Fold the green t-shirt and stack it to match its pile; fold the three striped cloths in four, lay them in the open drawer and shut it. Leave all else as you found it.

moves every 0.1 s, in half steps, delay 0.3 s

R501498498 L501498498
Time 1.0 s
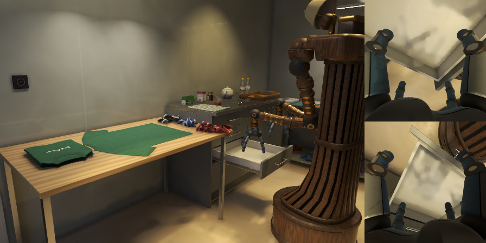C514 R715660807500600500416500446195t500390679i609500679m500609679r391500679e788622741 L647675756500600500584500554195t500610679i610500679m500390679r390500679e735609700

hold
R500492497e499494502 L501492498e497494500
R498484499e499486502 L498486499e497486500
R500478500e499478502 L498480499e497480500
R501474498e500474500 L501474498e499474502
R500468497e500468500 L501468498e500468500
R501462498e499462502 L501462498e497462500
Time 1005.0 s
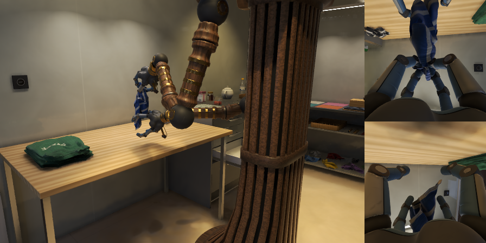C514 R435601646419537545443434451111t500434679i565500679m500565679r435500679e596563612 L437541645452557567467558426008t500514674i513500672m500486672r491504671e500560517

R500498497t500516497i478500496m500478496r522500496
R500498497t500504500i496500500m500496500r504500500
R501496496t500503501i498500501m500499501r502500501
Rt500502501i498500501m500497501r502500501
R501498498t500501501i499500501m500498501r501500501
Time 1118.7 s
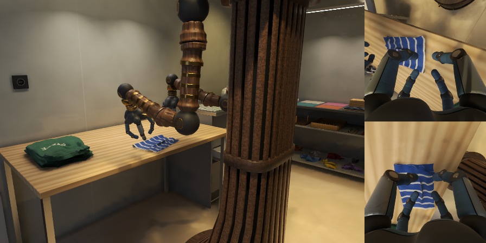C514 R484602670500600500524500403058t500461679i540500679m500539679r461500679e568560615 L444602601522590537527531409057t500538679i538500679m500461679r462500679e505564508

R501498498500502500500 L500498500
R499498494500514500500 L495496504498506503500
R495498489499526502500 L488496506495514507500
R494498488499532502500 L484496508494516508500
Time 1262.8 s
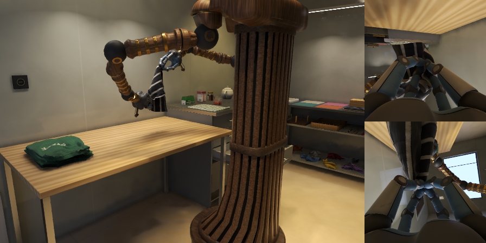C514 R466514724434551444506430429005t500485674i512497673m502510672r488498673e612501779 L439575711535535587425566503000t500507682i515499676m503489683r489499682e422491565

R526566509506502499500e526534487 L492442473497500500500
R523566509504502501500e526530487 L492440473497500500500
R523564509504502501500 L494440471497500500500
R524564507504502501500 L494440471497498500500e508430489
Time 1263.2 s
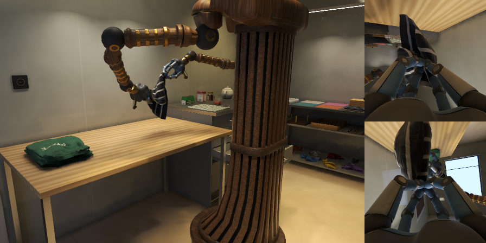C514 R471529726432551447506432427005t500485674i512497673m502510672r488498673e620510776 L438562704533538587424565500000t500507682i515499676m503489683r489499682e422477558

R524564507506502499500 L497440473e510432490
R514564498506502499500 L503442482499498502500e510442493
R502562487506504499500 L509446491496498502500e510450493
R498564482506504499500 L512448494e510454500
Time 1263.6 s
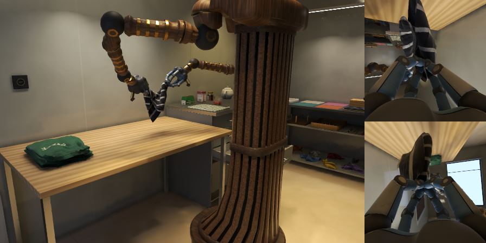C514 R475542728431552449505434425005t500485674i512497673m502510672r488498673e627518772 L436551699532540586424565498000t500507682i515499676m503489683r489499682e424461553

R497564483504504501500 L512446494497498500500
R497562483503504500500 L513446495
R498562482504504498500e492524487 L516446494499498502500
R498562482506504499500e492522487 L515448493499498502500
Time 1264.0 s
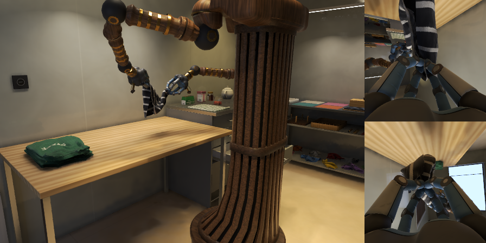C514 R476557726430554453503437423005t500485674i512497673m502510672r488498673e629524769 L437538696530542586423564495000t500507682i515499676m503489683r489499682e427449550

R497562483504506501500e493526485 L513446495497498500500
R499562484506506499500 L513446495497496500500
R499562484506504499500 L513446495
R497562483503504500500 L515446493497498500500
